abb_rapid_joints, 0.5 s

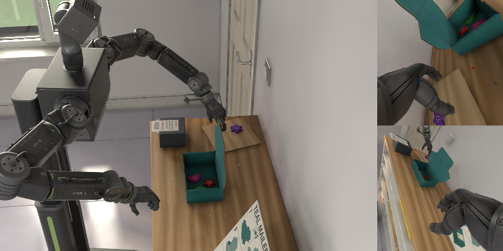R joints 51 112 -82 143 85 -22 -14, 298 -299 217, 4 4 -100, 74 67 5, 36, tips 13 15 104, 17 64 105, 4 63 105, -11 64 102, -23 66 92. L joints 49 67 -76 96 79 -30 -30, 510 311 91, 16 13 -98, -63 78 0, 67, tips 13 1 104, 20 -79 105, 5 -79 105, -8 -34 55, -18 -33 50. Torso joints 894. Base. Camera 548 -1411 1397, -7 79 -60, 100 8 -2
T_ROB_R: MoveAbsJ [50.6,111.8,-81.6,142.9,84.8,-22.3,-13.9], vmax, fine, tool0;
T_ROB_R: g_MoveTo 36.0;
T_ROB_R: Set_thumb [12.5,15.0,104.3];
T_ROB_R: Set_index [17.5,63.8,105.1];
T_ROB_R: Set_middle [3.5,63.4,105.1];
T_ROB_R: Set_ring [-10.6,64.0,102.4];
T_ROB_R: Set_little [-22.9,65.9,92.1];
T_ROB_L: MoveAbsJ [49.2,67.1,-75.9,95.6,79.1,-29.9,-30.3], vmax, fine, tool0;
T_ROB_L: g_MoveTo 67.0;
T_ROB_L: Set_thumb [12.5,0.5,104.3];
T_ROB_L: Set_index [19.9,-79.1,105.4];
T_ROB_L: Set_middle [5.4,-79.0,104.8];
T_ROB_L: Set_ring [-7.9,-33.7,55.3];
T_ROB_L: Set_little [-17.7,-32.9,49.9];
Set_torso [893.7];
Set_base [0.0,0.0,0.0];

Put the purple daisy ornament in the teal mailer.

T_ROB_R: MoveAbsJ [50.6,111.9,-81.7,143.0,84.9,-22.2,-14.1], vmax, fine, tool0;
T_ROB_R: g_MoveTo 36.6;
T_ROB_R: Set_thumb [12.1,14.2,105.1];
T_ROB_R: Set_index [17.4,63.3,104.6];
T_ROB_R: Set_middle [3.6,62.7,104.6];
T_ROB_R: Set_ring [-10.5,63.4,102.4];
T_ROB_R: Set_little [-22.8,66.0,92.1];
T_ROB_L: MoveAbsJ [53.0,53.1,-67.5,58.5,105.5,-42.1,-69.0], vmax, fine, tool0;
T_ROB_L: g_MoveTo 67.3;
T_ROB_L: Set_thumb [12.6,0.5,104.3];
T_ROB_L: Set_middle [5.5,-79.1,104.8];
T_ROB_L: Set_little [-17.4,-32.9,49.5];
Set_base [0.0,0.1,0.0];
